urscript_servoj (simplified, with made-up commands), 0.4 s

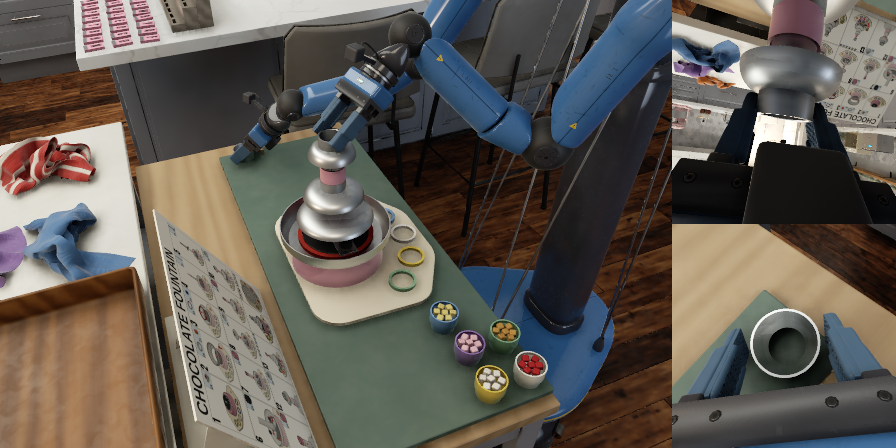R joints 18 23 55 -26 -37 -143, 653 -467 38, 54 -46 -71, -64 -76 0, 72. L joints -38 16 115 -35 -92 -146, 565 2 319, 75 14 -64, -18 98 0, 48. Torso joints 687. Base. Camera 845 814 835, -25 -72 -64, -93 36 -3
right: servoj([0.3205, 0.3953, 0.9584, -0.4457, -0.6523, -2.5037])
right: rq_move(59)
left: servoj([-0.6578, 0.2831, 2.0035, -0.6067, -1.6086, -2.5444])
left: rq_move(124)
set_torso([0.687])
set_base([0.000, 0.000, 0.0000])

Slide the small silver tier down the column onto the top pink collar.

right: servoj([0.3200, 0.3947, 0.9588, -0.4446, -0.6531, -2.5044])
left: servoj([-0.6583, 0.2260, 1.9442, -0.6069, -1.5132, -2.4781])
left: rq_move(151)
set_base([0.000, 0.000, -0.0001])
